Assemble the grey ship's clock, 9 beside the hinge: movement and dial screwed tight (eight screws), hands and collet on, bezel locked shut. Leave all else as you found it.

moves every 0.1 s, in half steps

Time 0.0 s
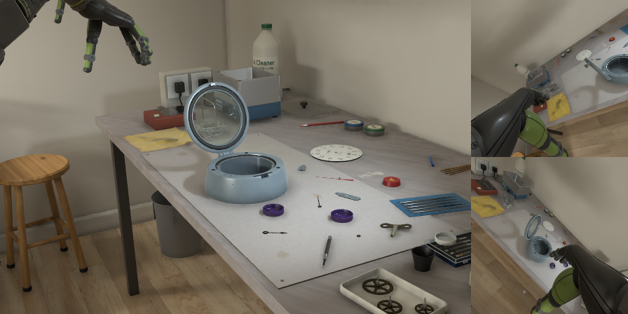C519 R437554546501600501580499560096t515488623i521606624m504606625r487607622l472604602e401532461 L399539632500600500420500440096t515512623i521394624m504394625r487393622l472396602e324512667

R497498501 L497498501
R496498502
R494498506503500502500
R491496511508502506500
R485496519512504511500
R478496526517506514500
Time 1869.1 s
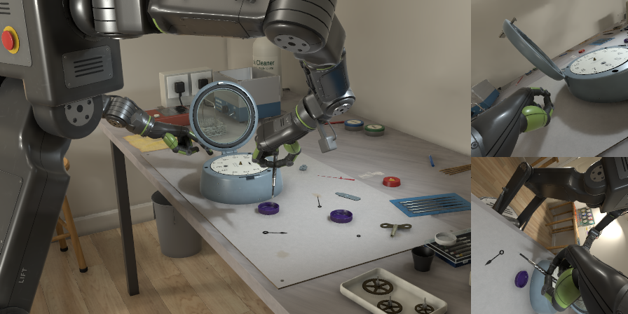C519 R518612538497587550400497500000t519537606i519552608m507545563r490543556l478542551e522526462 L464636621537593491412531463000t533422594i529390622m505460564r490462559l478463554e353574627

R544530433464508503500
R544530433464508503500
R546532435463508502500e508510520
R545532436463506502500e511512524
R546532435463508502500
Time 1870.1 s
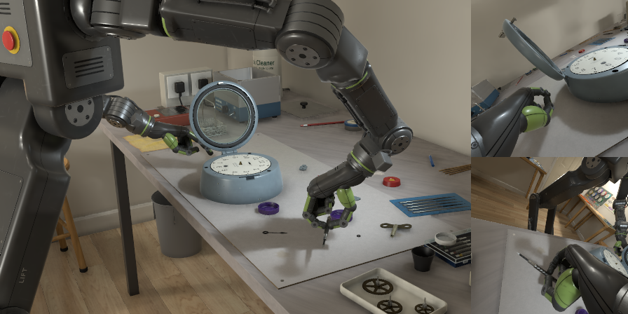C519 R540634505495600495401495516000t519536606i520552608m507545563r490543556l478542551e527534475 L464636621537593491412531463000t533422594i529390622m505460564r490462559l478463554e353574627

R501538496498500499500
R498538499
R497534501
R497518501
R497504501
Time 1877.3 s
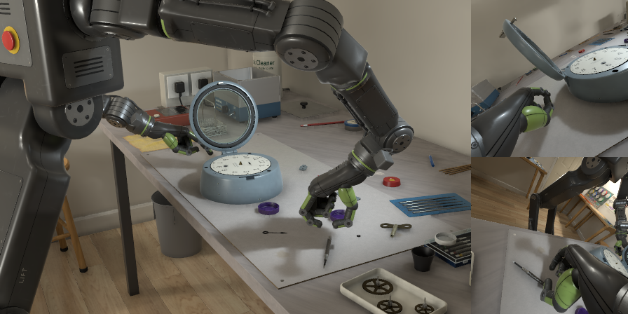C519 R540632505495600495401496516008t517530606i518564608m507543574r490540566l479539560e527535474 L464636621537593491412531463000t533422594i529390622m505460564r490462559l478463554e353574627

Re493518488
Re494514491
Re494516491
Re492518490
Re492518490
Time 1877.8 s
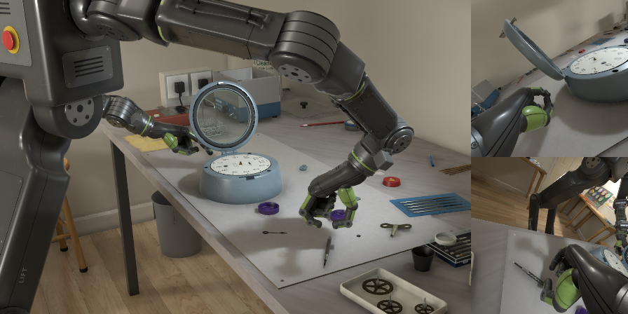C519 R540632505495600495401496516008t517530606i518564608m507543574r490540566l479539560e525539471 L463636621537593491412531463000t533422594i529390622m505460564r490462559l478463554e353574627

Re492516490
hold
Re493516493
Re489522491
Re492522494
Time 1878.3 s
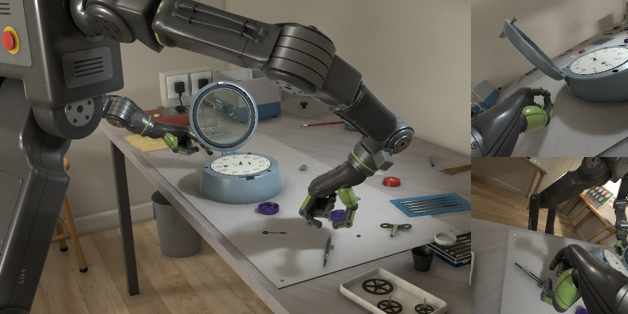C519 R540632505495600495401496516008t517530606i518564608m507543574r490540566l479539560e522543468 L463636621537593491412531463000t533422594i529390622m505460564r490462559l478463554e353574627

R497498501e492520494
Re490522493
Re490522493
R494496501500504500500e489516491
R486498507501518498500e489498481
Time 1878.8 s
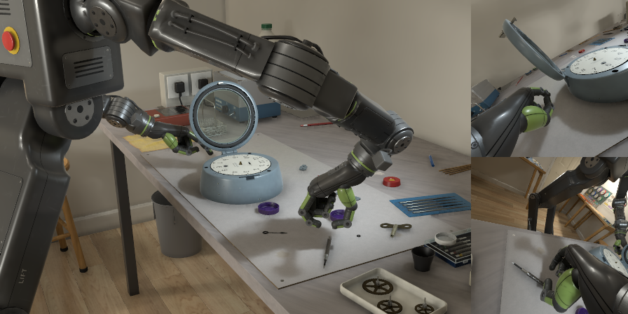C519 R539632506495600495402496518008t517530606i518564608m507543574r490540566l479539560e520548466 L464636621537593491412531463000t533422594i529390622m505460564r490462559l478463554e353574627

R479498513503532495500
R478496514503538495500
R477496516503538495500
R477496516503538495500
R477496516503538495500
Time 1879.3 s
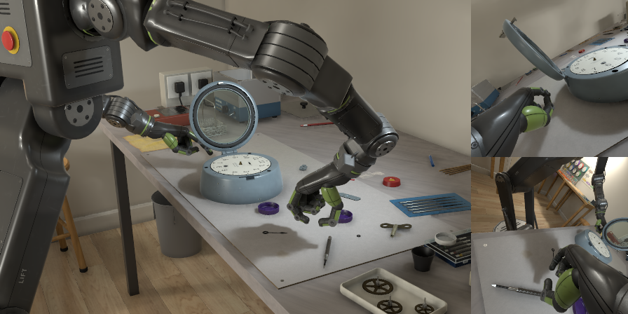C519 R534632510498600499414499551008t517530606i518564608m507543574r490540566l479539560e518541458 L463636621537593491412531463000t533422594i529390622m505460564r490462559l478463554e353574627

R478496514503536495500
R478496514505536496500
R477496516505536496500
R477498516503536495500
R477498513503538495500
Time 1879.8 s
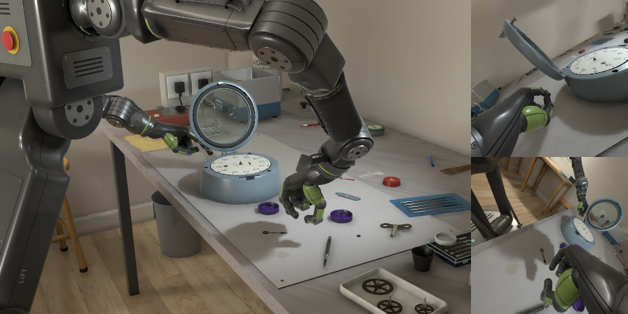C519 R529632515502600502437500577008t517530606i518564608m507543574r490540566l479539560e517531454 L463636621537593491412531463000t533422594i529390622m505460564r490462559l478463554e353574627

R477496513502538494500
R477496516502536494500
R477498516502536494500
R476498515502538494500
R476496515502538494500
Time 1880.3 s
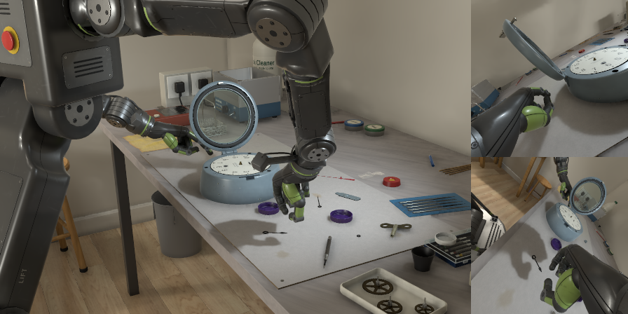C519 R523632519508600501468501595008t517530606i518564608m507543574r490540566l479539560e517523454 L463636621537593491412531463000t533422594i529390622m505460564r490462559l478463554e353574627

R476496515502536494500
R476498518502536494500
R478498519502538494500
R479500517502536494500
R478508514502534494500
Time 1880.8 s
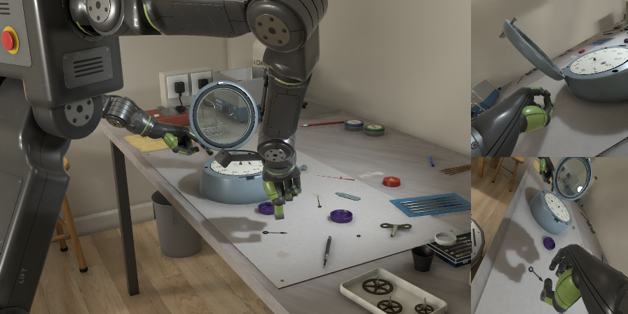C519 R518632523513599499502501600008t517530606i518564608m507543574r490540566l479539560e517523454 L464636621537593491412531463000t533422594i529390622m505460564r490462559l478463554e353574627

R479520513501528496500
R488532507499514497500
R494534501
R498520499501500498500
hold
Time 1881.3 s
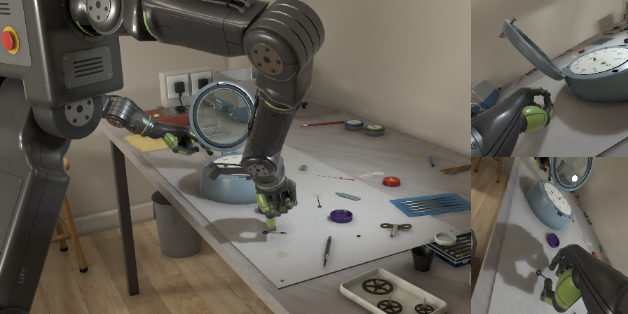C519 R516639524515599498512500599008t517530606i518564608m507543574r490540566l479539560e516533453 L464636621537593491412531463000t533422594i529390622m505460564r490462559l478463554e353574627

hold
hold
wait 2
R488504499
R478508500500498500500
R480512501
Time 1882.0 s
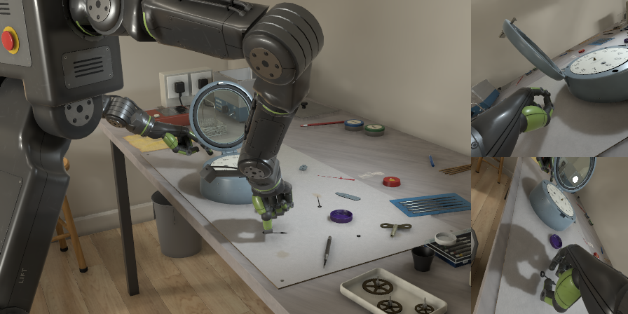C519 R513640524514599498511500599008t517530606i518564608m507543574r490540566l479539560e515535453 L464636621537593491412531463000t533422594i529390622m505460564r490462559l478463554e353574627

R490512501
R494508498
R496502499
R497498501
hold
hold
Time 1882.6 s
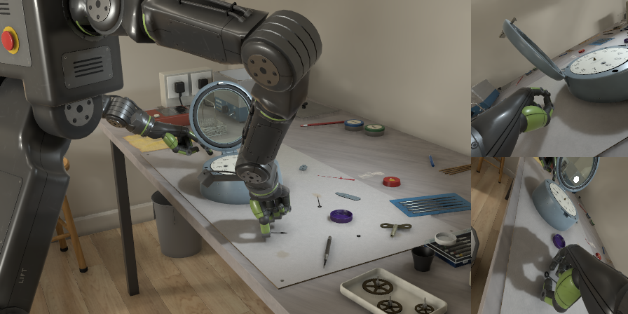C519 R513642524514599498511500599008t517530606i518564608m507543574r490540566l479539560e515537453 L463636621537593491412531463000t533422594i529390622m505460564r490462559l478463554e353574627

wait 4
R498500499
hold
R497502501
hold
R498502499
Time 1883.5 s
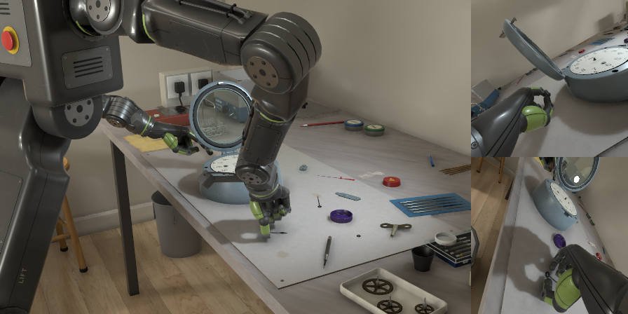C519 R513643525514599498511500599008t517530606i518564607m507543574r490540566l479539560e515538453 L463636621537593491412531463000t533422594i529390622m505460564r490462559l478463554e353574627

hold
R498502499
hold
R498498499
hold
hold
hold
Ri499500501
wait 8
R498500499503500499500
hold
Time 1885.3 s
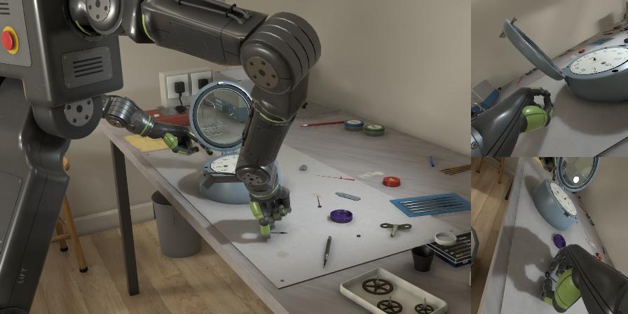C519 R513643525515599499511499599008t517530606i518563608m507543574r490540566l479539560e515538452 L463636621537593491412531463000t533422594i529390622m505460564r490462559l478463554e353574627

hold
hold
hold
hold
hold
Ri499501501
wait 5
Rt500505500i500495500
hold
hold
Ri500495500
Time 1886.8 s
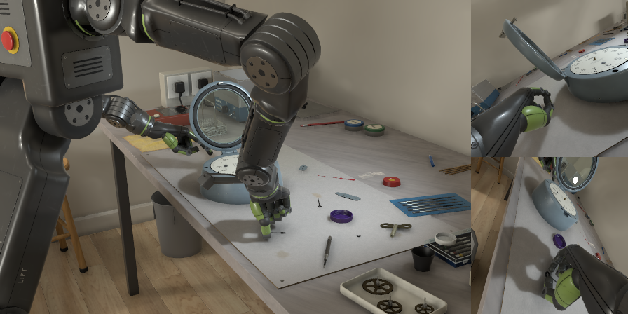C519 R513643525515599500511499599002t517535606i518559607m507543574r490540566l479539560e515538452 L463636621537593491412531463000t533422594i529390622m505460564r490462559l478463554e353574627

Rt500501500
Rt500497500i500496500
Ri500496500
Ri500496500
Rt501501500i500499500
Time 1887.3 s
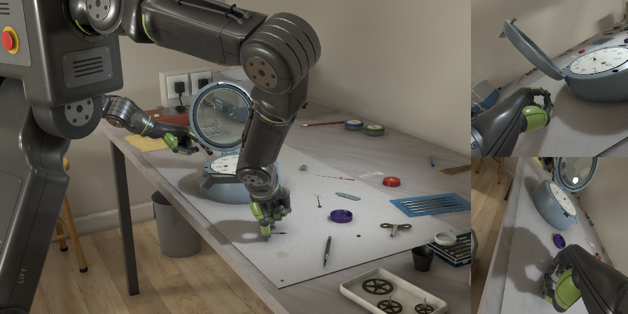C519 R513643525515599500511499599000t517533606i519553607m507543574r490540566l479539560e515538452 L463636621537593491412531463000t533422594i529390622m505460564r490462559l478463554e353574627

Rt501504499i500499499m500500498r500500497l500500498
Ri500499499m500500497l501500497
Rt500503499m500500497r500500497
Rt500502500i500499500m500500497r500500497l501501497
Ri500499500m500500497r500500497
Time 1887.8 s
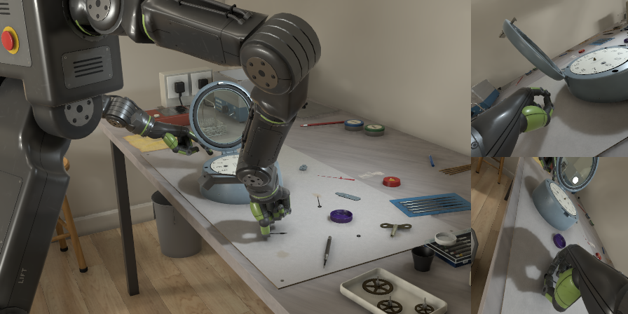C519 R513643524515599500511499599000t518537605i519552606m507544570r490540562l479539556e515538452 L463636621537593491412531463000t533422594i529390622m505460564r490462559l478463554e353574627

R498500499t500501500i500499500m500500497
Rt500502499i500498500m500500497r500501498l500501498
hold
hold
Rt500502500r500501499
hold
hold
Ri500498500
hold
hold
hold
Rt500502499
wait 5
R498498499t500501500i500499500l500500501
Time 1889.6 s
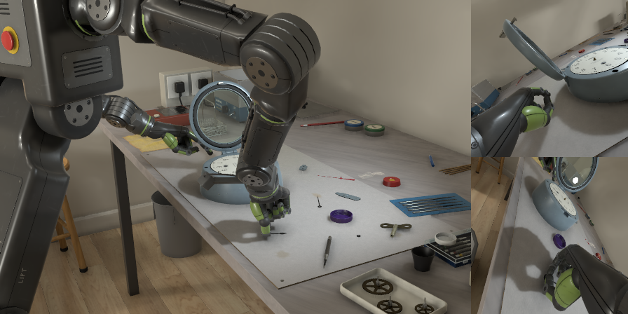C519 R513643525515599500511499599000t518539605i519550607m507544566r490542559l479541553e515538452 L463636621537593491412531463000t533422594i529390622m505460564r490462559l478463554e353574627

R498494499t500497501i499505501m499500502r500500502
Rt500494501i499511501m499500505l501497503
Rt500492502i498512501m500500504r500499506l501498504
Rt500494501m500500502
Rt500497500m500500502r500498503l500500502
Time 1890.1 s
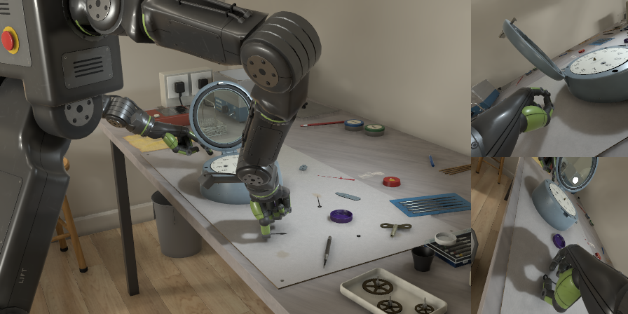C519 R513643524515599500511499599008t518530607i518563608m506543571r490540565l479539558e515538452 L463636621537593491412531463000t533422594i529390622m505460564r490462559l478463554e353574627

Rt500499499m500500502r500500502l500500502
Rm500500502
Rm500500502
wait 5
R496496495503486499500
R496496492506472499500
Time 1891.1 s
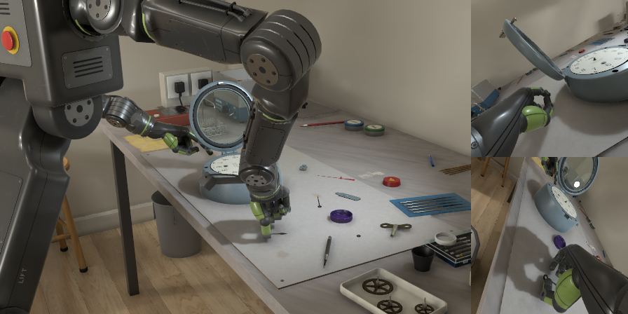C519 R513642524515599502503497600008t518530606i518564608m506543574r490541566l479539559e515537452 L463636621537593491412531463000t533422594i529390622m505460564r490462559l478463554e353574627

R496496492507470500500
R494496494506472502500
R497498491502478501500
R498498492500488500500
hold
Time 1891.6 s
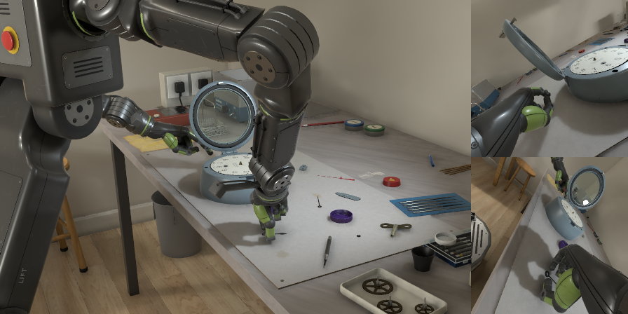C519 R512642522513599508484494599008t518530606i518564608m506543574r490541566l479539559e514536450 L464636621537593491412531463000t533422594i529390622m505460564r490462559l478463554e353574627

hold
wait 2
R497498501
hold
R497500501
R497502501
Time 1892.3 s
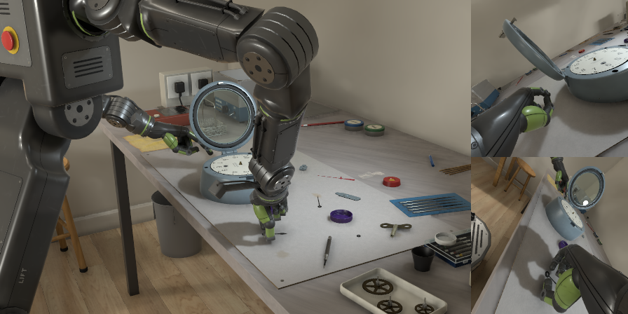C519 R512642523513599508485494599008t518530606i518564608m506543574r490541566l479539559e513536450 L463636621537593491412531463000t533422594i529390622m505460564r490462559l478463554e353574627

hold
R498500499
R498502499
hold
R498498499
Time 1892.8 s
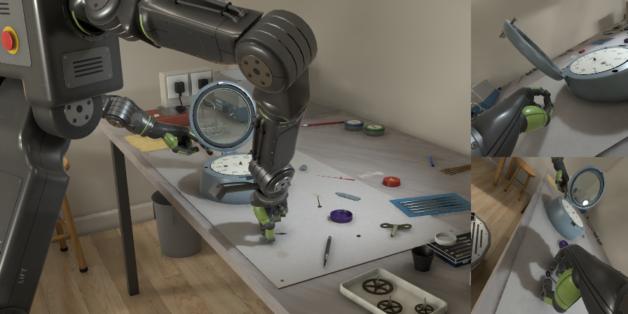C519 R512643523513599508485494599008t517530606i518564608m506543574r490541566l479539559e513537450 L463636621537593491412531463000t533422594i529390622m505460564r490462559l478463554e353574627

hold
R497498501
hold
hold
Ri500500499
hold
hold
R498500499
Ri500500501
Rt500500501
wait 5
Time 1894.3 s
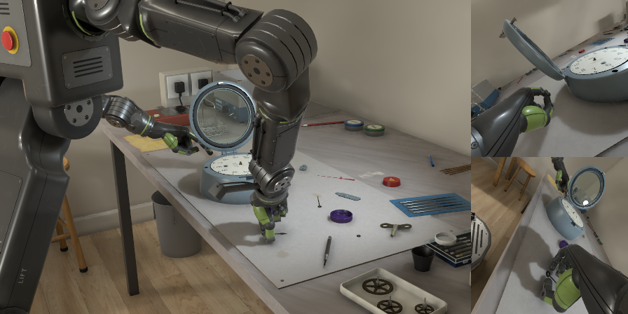C519 R512643523513599508485494599008t518531606i518564608m506543574r490541566l479539559e513537450 L463636621537593491412531463000t533422594i529390622m505460564r490462559l478463554e353574627

R499500502i500499500
R501500503
hold
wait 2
Rt500504500i501495500
hold
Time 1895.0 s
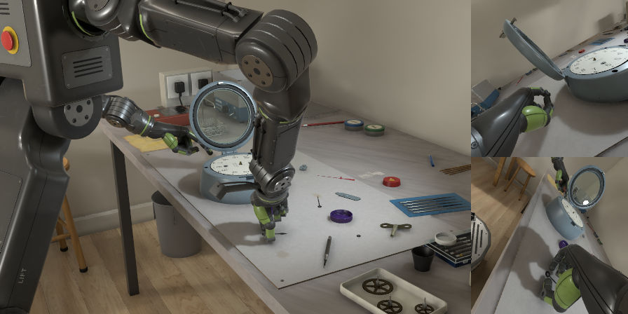C519 R512643523513599508485494599007t518531606i518562608m506543574r490541566l479539559e513537450 L463636621537593491412531463000t533422594i529390622m505460564r490462559l478463554e353574627

Rt500504500i501495500
Ri500495500
Rt500502500i500495500
Rt500498500i499500500
Rt500501498i500498498m500500499r500500498l500501499
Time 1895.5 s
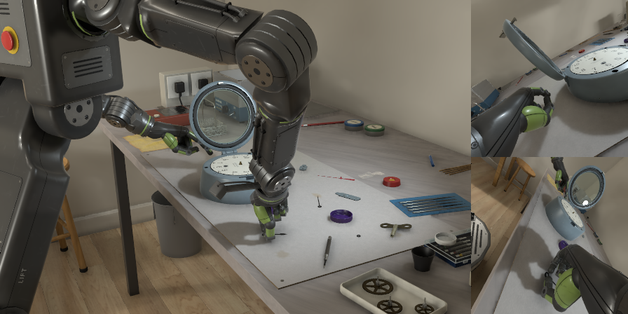C519 R512643523513599508485494599001t518534607i518556608m506543574r490541566l479539559e513537450 L463636621537593491412531463000t533422594i529390622m505460564r490462559l478463554e353574627

Rm500500497r500500497l500500497
R498500499t500503499i500497499
Rm500500497r499500497l501500497
Rm500500497r499500497
Rm500500497r500500497l500501498
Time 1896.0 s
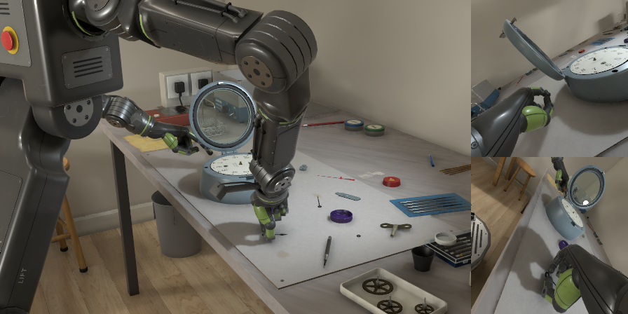C519 R512643523513599508485494599000t517534606i519556607m507544570r490541562l479539555e513537450 L463636621537593491412531463000t533422594i529390622m505460564r490462559l478463554e353574627

Rm500500497
hold
Rm500501499r500501498l500501499
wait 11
R498498499
R496496499
hold
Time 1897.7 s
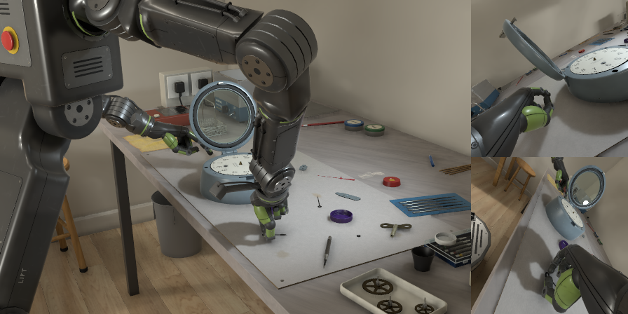C519 R512643523513599508485494599000t517535606i519555607m507544567r490541559l478541553e513537450 L463636621537593491412531463000t533422594i529390622m505460564r490462559l478463554e353574627

R497494501i500497499
R497490501t500501500i500498500
R496488499t500503501i500497501m500499508r500499507l501498506
R496490499i500498501
Rt500504501
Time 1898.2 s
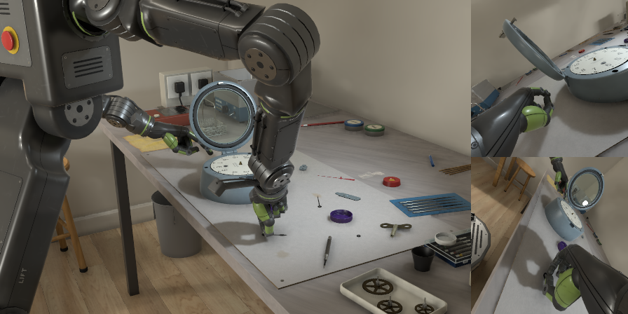C519 R512641523513599508485494599000t518539606i519552608m507543573r490540564l479539558e514535451 L463636621537593491412531463000t533422594i529390622m505460564r490462559l478463554e353574627

Rt500504500
Rt500500499
Rt501502498i501497498m500500498r500500499l500501499
Rm500500497r500500497l500500498
Rt500502499m500500497l500500497
Rm500500497r500500497l500500498
Rm500500497r500501498l500501498
hold
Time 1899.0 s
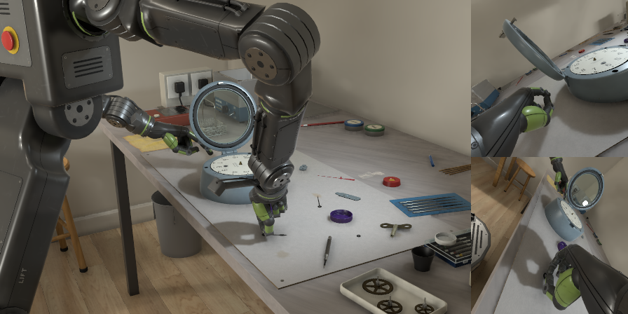C519 R512641523513599508485494599000t517540606i520551607m507543569r490541562l478540556e514535451 L463636621537593491412531463000t533422594i529390622m505460564r490462559l478463554e353574627

hold
R500496500499506504500t500501500i500499500
R501496498499516509500t500496500i499505500m500500503r500500502l500500502
R503496495497520512500t500493500i498510500m499500505r500498503l500499504
R503496495497520512500t500493501i498510500m499500505r500498503l501499503
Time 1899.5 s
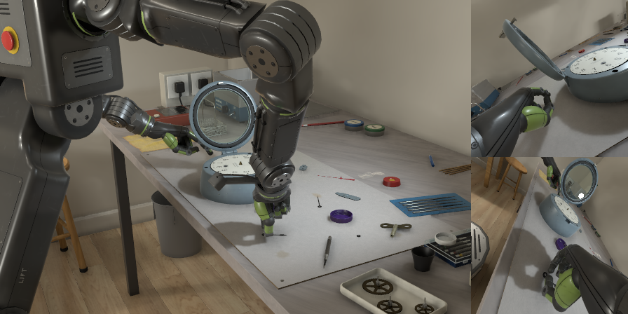C519 R512641522507600505496495600001t517535606i518558608m506543573r491540564l478539558e514534451 L463636621537593491412531463000t533422594i529390622m505460564r490462559l478463554e353574627

R504496498497516508500m500500502r500500502l500500502
Rt500498500m500500501r500500502l500500501
hold
hold
hold
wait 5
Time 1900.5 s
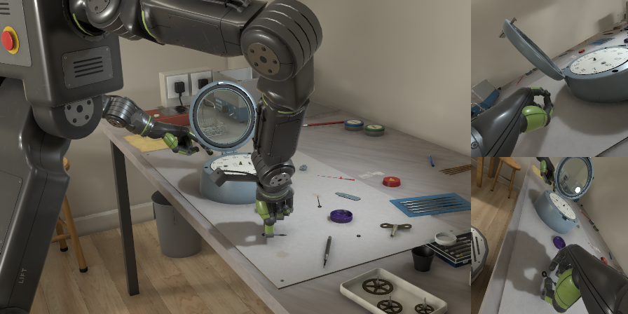C519 R513641522505600504501496600006t517532606i518562608m506543574r491540566l478539560e515533452 L463636621537593491412531463000t533422594i529390622m505460564r490462559l478463554e353574627

R494500501502506501500
R492504502500510500500
R490506501500510500500
R493504503500506500500
R494502501
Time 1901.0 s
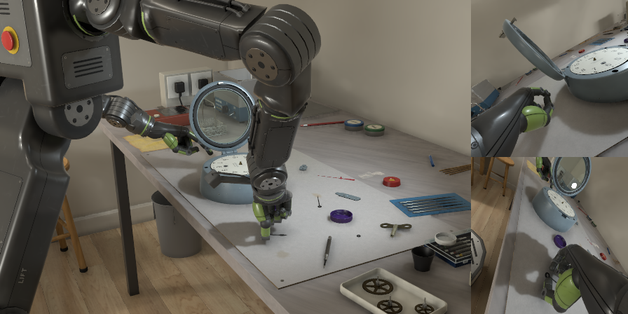C519 R511642522504600504508496600006t517532606i518562608m506543574r491540566l478539560e514535451 L463636621537593491412531463000t533422594i529390622m505460564r490462559l478463554e353574627

hold
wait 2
R497500501
hold
R498500499
R498502499
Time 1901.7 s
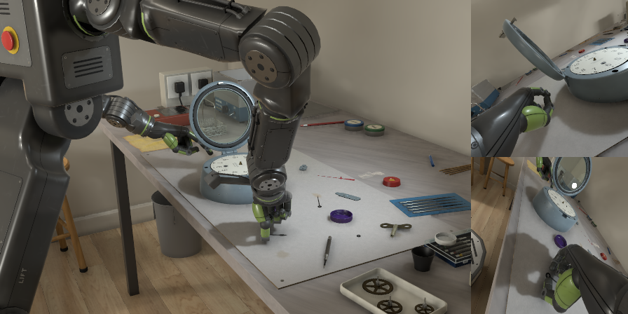C519 R511643522504600504508496600006t517532606i518562608m506543574r491540566l478539560e514536451 L463636621537593491412531463000t533422594i529390622m505460564r490462559l478463554e353574627

hold
hold
hold
R498498499t500499501
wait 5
Rt501499501
R497500501
hold
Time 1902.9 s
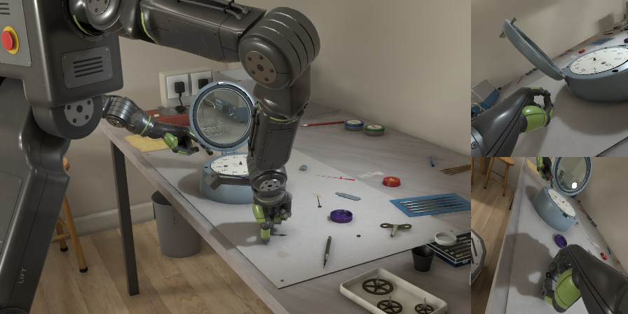C519 R511643522504600504508496600006t518532606i518562608m506543574r491540566l478539560e514536451 L463636621537593491412531463000t533422594i529390622m505460564r490462559l478463554e353574627

hold
R497500501496502499500
R497500501493502500500t500499501
R497500501494500501500
hold
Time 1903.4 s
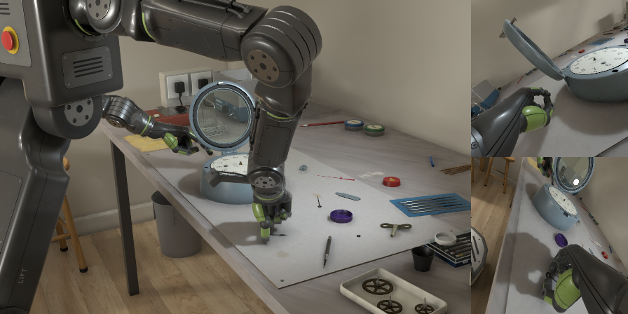C519 R511643522504600500508499600006t518531607i518562607m506543574r491540566l478539560e515536452 L463636621537593491412531463000t533422594i529390622m505460564r490462559l478463554e353574627

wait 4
Ri500501501
hold
hold
Rt500499500
hold
hold
Rt500505500i500496501
hold
Ri501495500
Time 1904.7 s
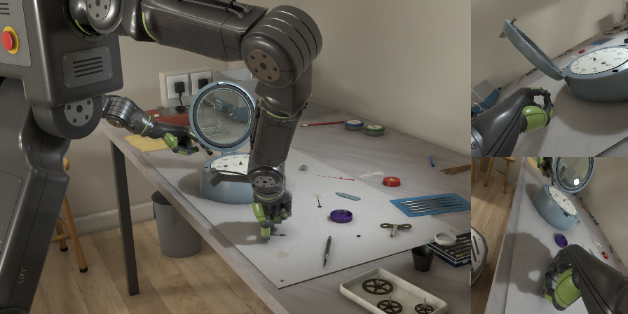C519 R512643523504600500508499600001t518535607i518559608m506543574r491540566l478539560e515536452 L463636621537593491412531463000t533422594i529390622m505460564r490462559l478463554e353574627

Rt500502500i501495500
Ri501495500
Rt500496500i500495500
Rt500496500i500495500
Rt500501499i500499499m500500499r499501499
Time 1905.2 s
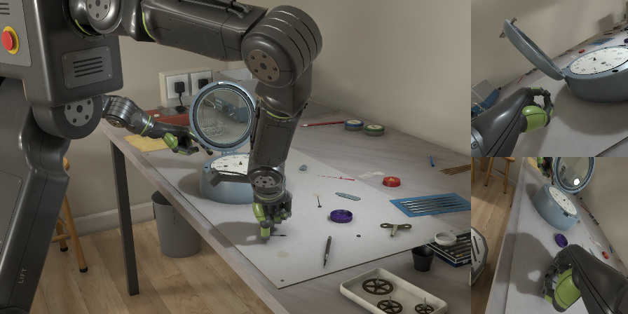C519 R511643522504600500508499600000t518533606i519552607m506543574r490540566l478539560e515536452 L463636621537593491412531463000t533422594i529390622m505460564r490462559l478463554e353574627

Rt500504499i500499499m500500497r500500498l501500497
Rt500504499m500500497r500500497
Rt500503499m500500497r500500497
Ri500499500m500500497r500500497l500500498
Rm500500497r500500497l500500498
Rt500502500i500499500m500500497r500501498l500501498
